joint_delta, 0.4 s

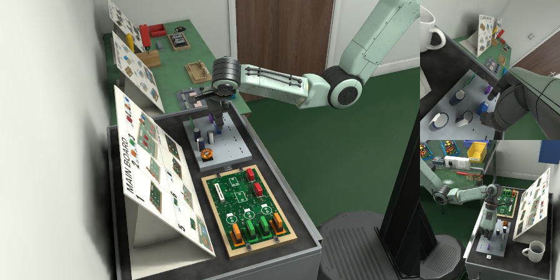R joints -11 26 89 -41 -111 70, 639 -22 44, -6 -3 -100, 22 -97 2, 18, tips 20 30 148, 20 82 150, 8 52 89, -14 48 79. Torso joints 778. Camera 639 934 710, 2 -79 -61, -100 3 -8

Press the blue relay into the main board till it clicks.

R500492484506518517501t500501500i500499500m500500500r500500500
